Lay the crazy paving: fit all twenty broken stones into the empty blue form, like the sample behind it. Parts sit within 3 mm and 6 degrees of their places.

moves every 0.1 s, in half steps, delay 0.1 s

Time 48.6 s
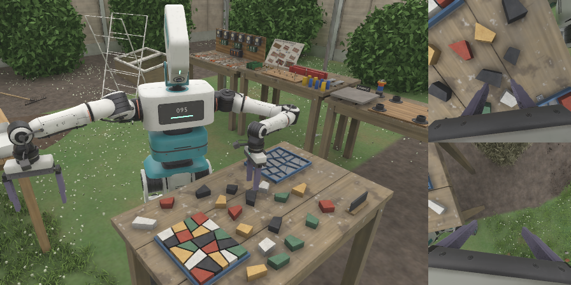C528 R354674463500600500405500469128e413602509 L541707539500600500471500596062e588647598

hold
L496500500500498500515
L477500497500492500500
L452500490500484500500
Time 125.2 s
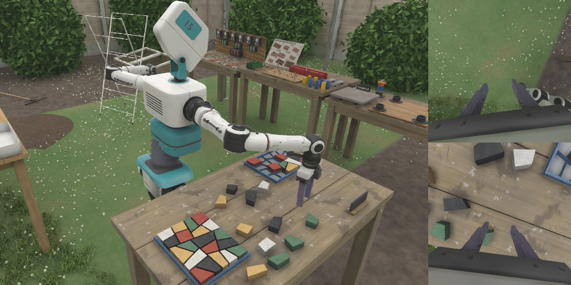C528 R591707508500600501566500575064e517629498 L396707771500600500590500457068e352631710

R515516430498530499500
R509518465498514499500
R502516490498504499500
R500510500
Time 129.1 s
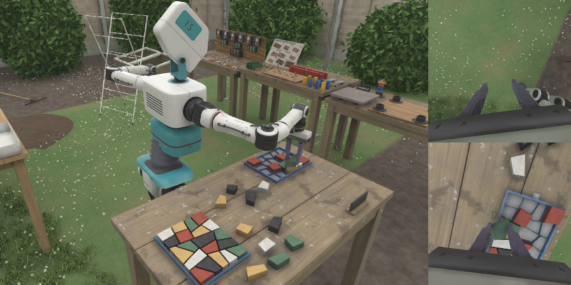C528 R594701584500600500421500561045e548639521 L396707771500600500590500457068e352631710

R501500629500424500500
R500500631503426499500
R500498626503426499500
R499500622500428500500
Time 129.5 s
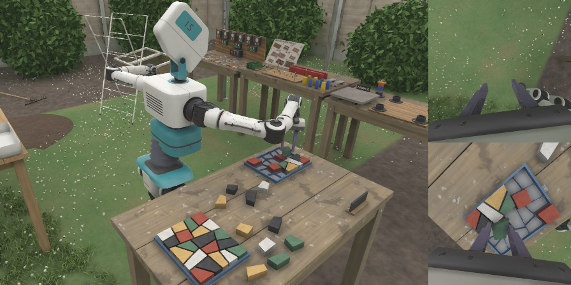C528 R594701612500600500400500509045e559642543 L396706771500600500590500457068e352631710

R501504607501438498500
R501510583503452499500
R500514550503470499500
R500516520501486498500
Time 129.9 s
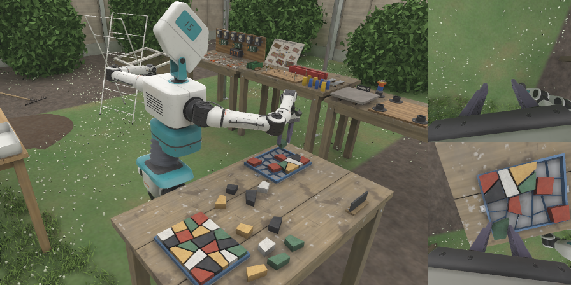C528 R594703633500600500406500467045e564643563 L396707771500600500590500457068e352631710

R501514503
hold
hold
hold
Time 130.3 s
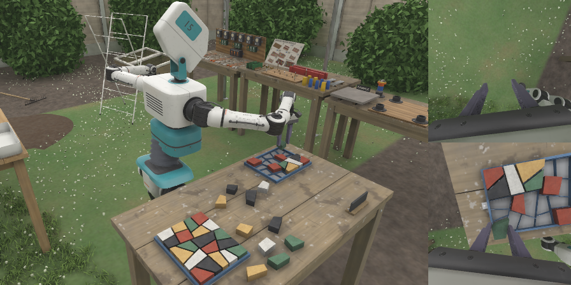C528 R594705634501600500407500464045e564644565 L396706771500600500590500457068e352631710

R497506503
R496516505
R497530503
R499540502
R500536500
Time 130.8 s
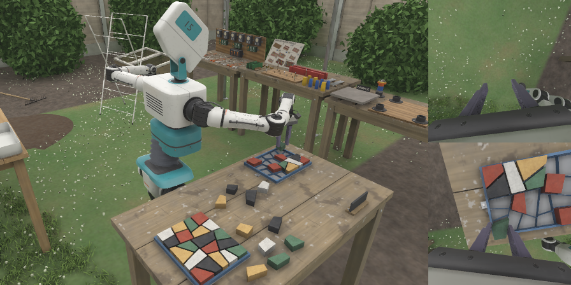C528 R594709635501600500407500464045e564646566 L396707771500600500590500457068e352631710

R500520500
R500508500
hold
hold
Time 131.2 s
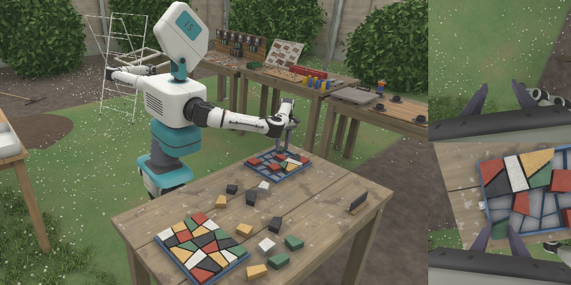C528 R594714635501600500407501464045e563648566 L396707771500600500590500457068e352631710

R500500500499500502526
hold
R500500500500500500500
hold
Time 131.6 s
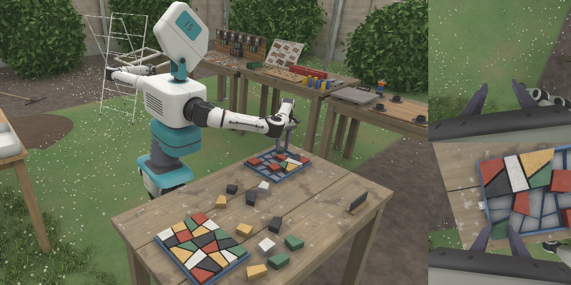C528 R594714635500600500407500464045e563648566 L396707771500600500590500457068e352631710

hold
hold
R499496497
R499480493500502500500
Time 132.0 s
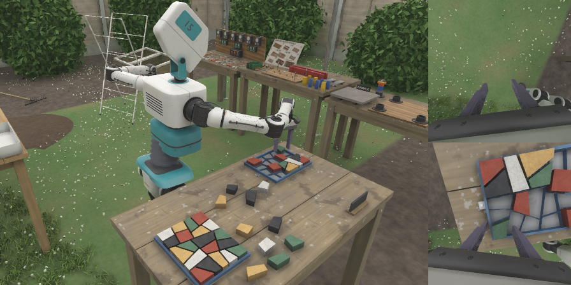C528 R594714635500600500407500464071e563648566 L396707771500600500590500457068e352631710

R497462481500504500500
R491462446500514500500
R486474407500524500500
R483488384500528500500
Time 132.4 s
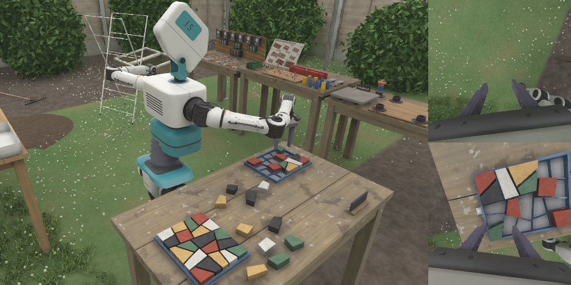C528 R592707626500600500404500471071e563646560 L396707771500600500590500457068e352631710

R482496376499530502500
R481500374499532502500
R481502374499532502500
R480502371499530502500
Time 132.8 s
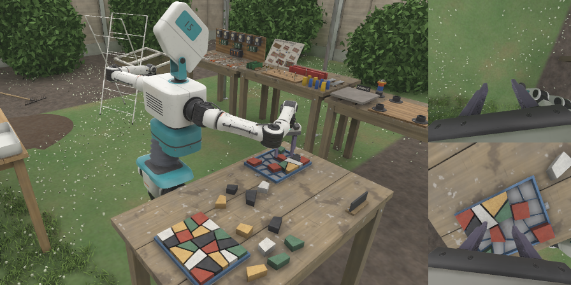C528 R589706599501600500400501494071e556644535 L396707771500600500590500457068e352631710

R480500371499530502500
R481500374500532500500
R481500374500532500500
R481500374499532502500
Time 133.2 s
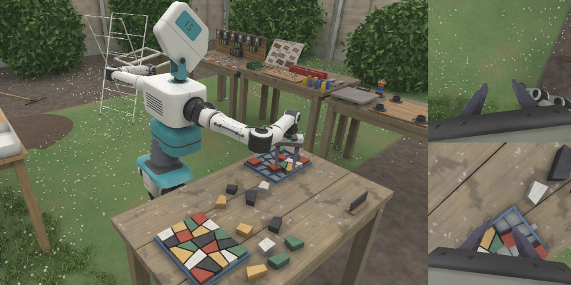C528 R584707572501600501402501517071e541638514 L396707771500600500590500457068e352631710

R481500374499530502500
R481500374499530502500e420470454
R481500372500532500500e417480460
R481500372500532500500
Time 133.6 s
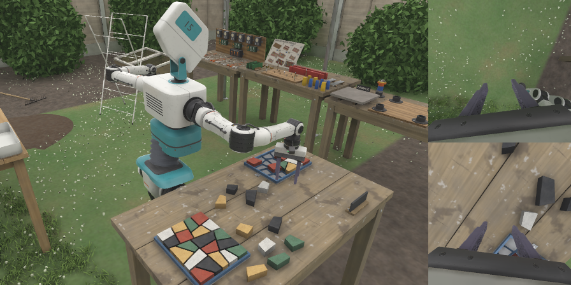C528 R580707544500600501408500540071e522630501 L396707771500600500590500457068e352631710

R481500372497530501500
R481500374497530501500
R482500375500532500500
R481500372500532500500
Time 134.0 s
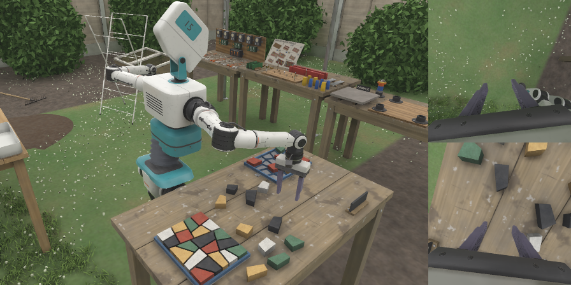C528 R576707516500600501420500560071e507625495 L396707771500600500590500457068e352631710

R481500372498532499500e466496494
R481500374498530499500e474502495
R482500376497530501500e488506497
R482502376497530501500
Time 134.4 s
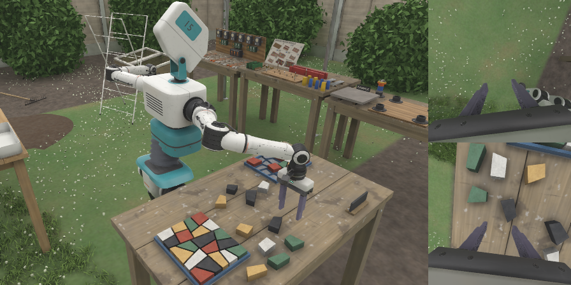C528 R572707492500600501434499575071e498624494 L396707771500600500590500457068e352631710

R485504384498528499500
R486508407498524499500
R491514435498516499500
R496518468498508499500
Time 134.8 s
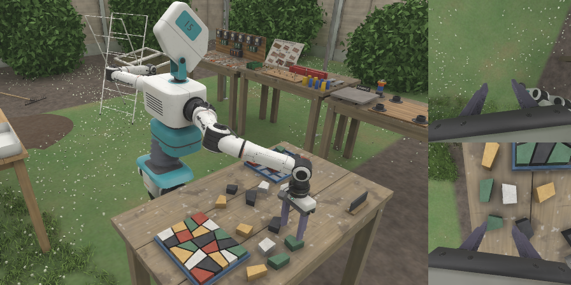C528 R568708466500600501453499588071e499626494 L396706771500600500590500457068e352631710

R500518491
R500510500
hold
hold
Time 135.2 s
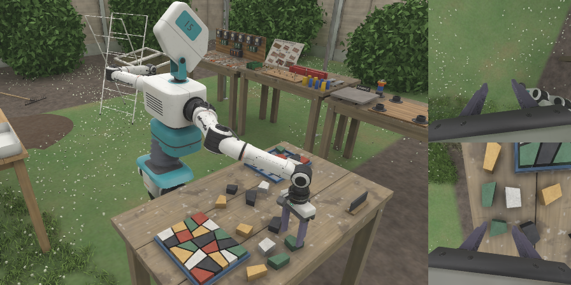C528 R568711464500600500455500589071e501627494 L396707771500600500590500457068e352631710

hold
R503512499
R504522500
R504524502
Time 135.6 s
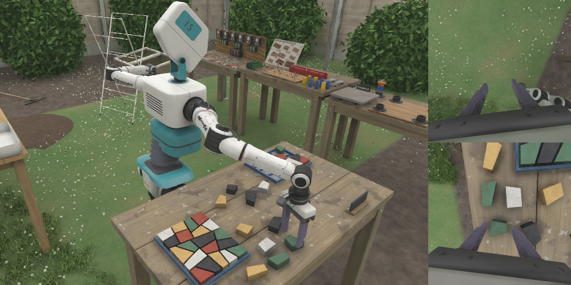C528 R568712463500600500455500589071e501627494 L396707771500600500590500457068e352631710

R501518503
R500510500
hold
hold
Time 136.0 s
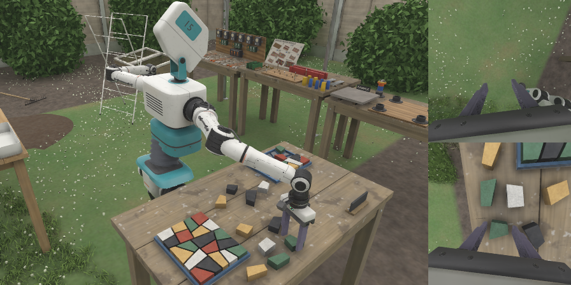C528 R569716464500600500455500589071e502628494 L396707771500600500590500457068e352631710

hold
R500500500500500500460
R500500500500500500460
R500500500500500500460
hold
R500500500500500500460
R500500500500500500490
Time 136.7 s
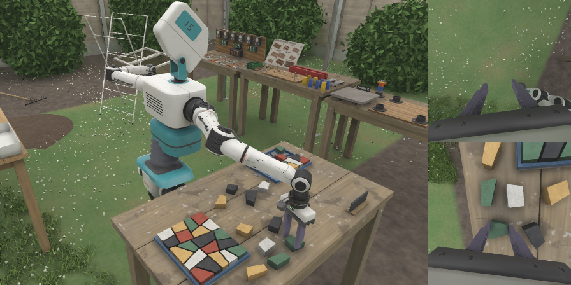C528 R569716464500600500455500589052e502628494 L396707771500600500590500457068e352631710

R500488500500500500490
R499464502500500500490e490496498
R499444517500496500500
R502434546500488500500
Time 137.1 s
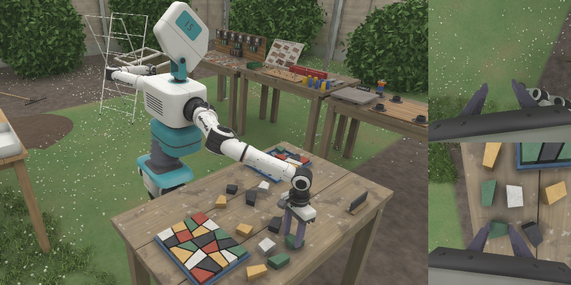C528 R569712464500600500455500589052e501628494 L396706771500600500590500457068e352631710

R502444577499480502500
R503468608502474501500
R504488626502470501500e485492500
R504496632502468501500e496498500
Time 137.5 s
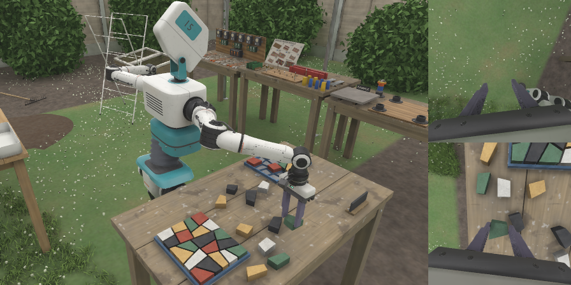C528 R569701479500600499443501582052e496622494 L396707771500600500590500457068e352631710

R505500633502468501500e506500501
R504500632502468501500e519502502
R505500633502466501500e532508503
R504500631502466501500
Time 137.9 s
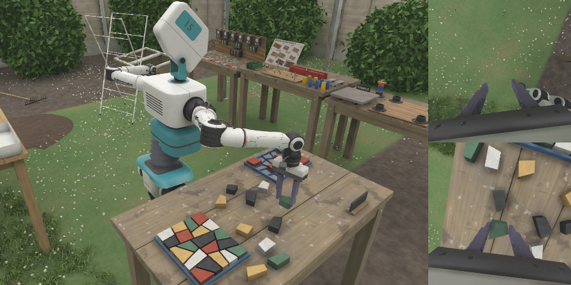C528 R570701508500600499425501566052e497622494 L396706771500600500590500457068e352631710

R505500633503468499500
R504500632502468501500
R504500631502468501500
R504500631502468501500
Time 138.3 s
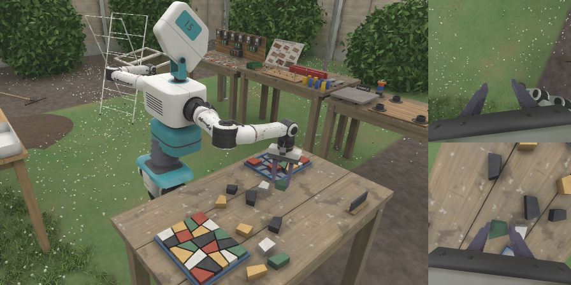C528 R571701537500600499411501545052e509624496 L396706771500600500590500457068e352631710

R504500631502468501500
R504498631502468501500
R504498632503468499500
R504500631501468498500
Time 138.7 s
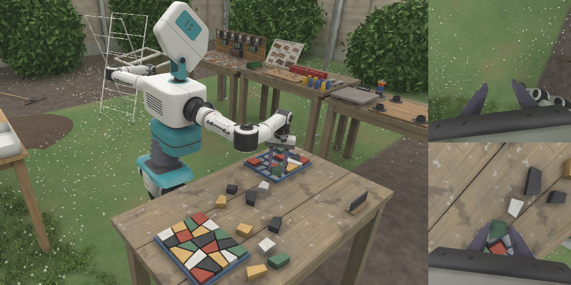C528 R572701565499600500403500522052e529631504 L396706771500600500590500457068e352631710

R504500631500468500500
R504498632502468501500e586534598
R504500631503468499500e574528606
R504500626501468498500e562524608
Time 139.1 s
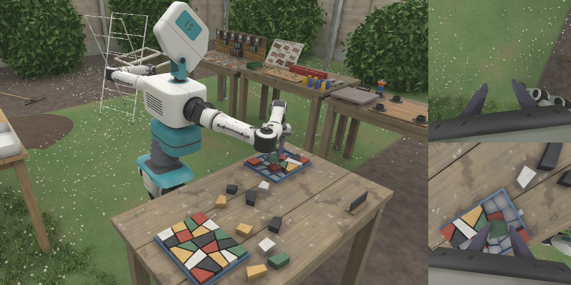C528 R573701594499600499400499498052e549641523 L396707771500600500590500457068e352631710

R501506609500472500500
R503510584503480499500
R502514551503488499500
R500516520
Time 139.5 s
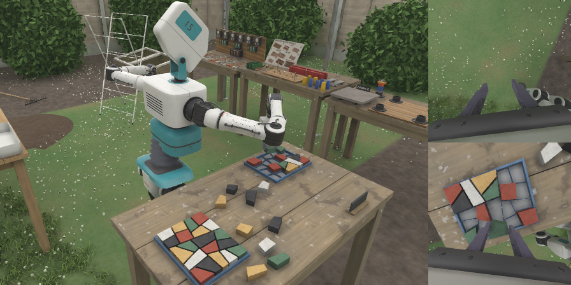C528 R573702617500600499402500478052e560646544 L396707771500600500590500457068e352631710

R500514504
hold
hold
hold
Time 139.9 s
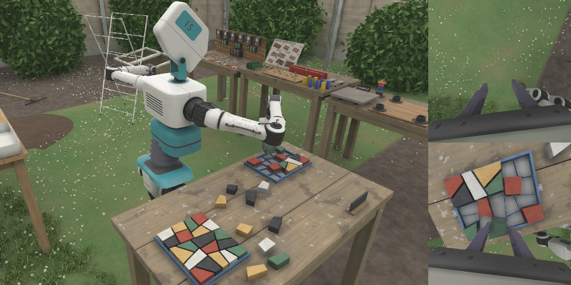C528 R573705620500600500403500476052e560647547 L396706771500600500590500457068e352631710

R499506502500498500500
R498514504
R498530504
R500540500
